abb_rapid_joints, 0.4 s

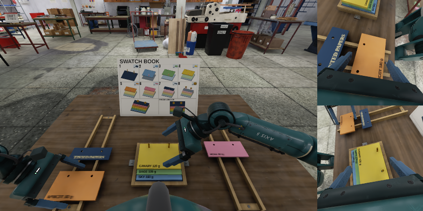R joints 55 46 -65 124 -97 62 -21, 358 -28 86, 0 67 -75, 100 0 0, 110. L joints 21 101 -57 127 -51 43 -92, 261 278 30, 0 -66 -75, -100 0 0, 102. Torso joints 398. Base. Head 0 39. Camera 115 0 477, 77 0 -64, 0 -100 0
T_ROB_R: MoveAbsJ [54.9,45.9,-65.1,123.9,-96.5,62.1,-21.4], vmax, fine, tool0;
T_ROB_R: g_MoveTo 109.9;
T_ROB_L: MoveAbsJ [21.4,101.0,-56.7,126.9,-50.9,43.4,-91.7], vmax, fine, tool0;
T_ROB_L: g_MoveTo 102.0;
Set_torso [398.4];
Set_base [0.0,0.0,0.0];
Set_head [0.0,39.5];

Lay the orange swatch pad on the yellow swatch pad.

T_ROB_L: g_MoveTo 72.0;
Set_base [-0.1,0.0,0.0];
